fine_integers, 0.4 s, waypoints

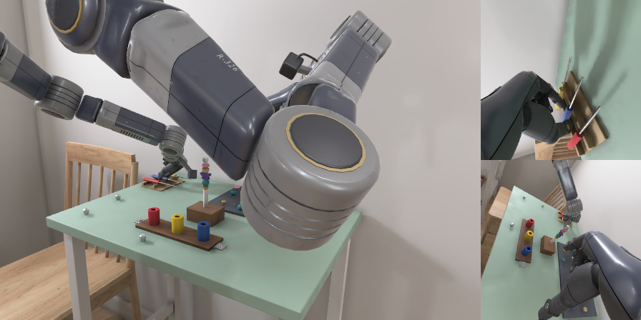R 359 -301 243, 6 16 -99, 34 92 17, 72, tips 15 -12 123, 15 106 124, 6 44 74, -10 40 67, -21 39 59. L 636 207 33, 0 71 -70, -100 0 0, 11, tips 15 -28 124, 15 -65 126, 6 -44 74, -10 -40 66, -21 -39 59. Base. Camera -215 -558 391, 84 47 -26, 49 -87 2
35941,-30109,24270,5475,30485,2593,7190,1510,-1228,12299,1530,10556,12375,599,4369,7428,-1003,4001,6653,-2106,3932,5948,63608,20705,3260,-17566,17540,7341,1122,1480,-2832,12411,1545,-6540,12564,619,-4367,7413,-996,-4006,6629,-2144,-3942,5950,0,0,0

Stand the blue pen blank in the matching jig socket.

35922,-30112,24267,5473,30484,2581,7178,1492,-1200,12307,1541,10565,12407,592,4342,7474,-1009,4016,6651,-2143,3897,6006,63535,20817,2751,-17567,17539,7333,1094,1478,-2792,12377,1449,-6529,12517,612,-4355,7409,-998,-4008,6637,-2123,-3943,5958,0,1,0
